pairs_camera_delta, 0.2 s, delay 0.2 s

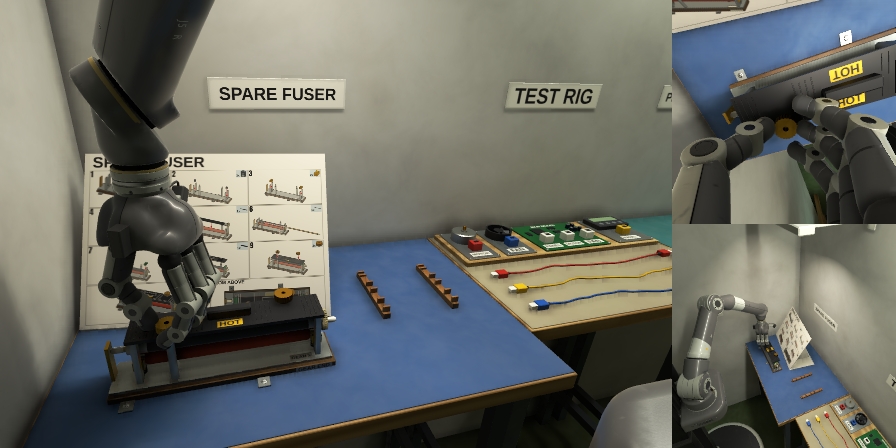R -224 121 519, -3 92 39, 99 7 -7, 23, tips 0 -22 175, 30 17 177, 0 24 179, -30 16 177. Camera 440, 3 -92 -39

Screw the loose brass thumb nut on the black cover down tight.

position x=+1 y=-2 z=+0 rotation rx=-0.2 ry=+15.1 rz=+6.6 grip=+2 thumb thumb_x=+0 thumb_y=-2 thumb_z=+0 index index_x=+0 index_y=+2 index_z=+0 middle middle_x=+0 middle_y=+1 middle_z=+0 ring ring_x=+0 ring_y=+2 ring_z=+0
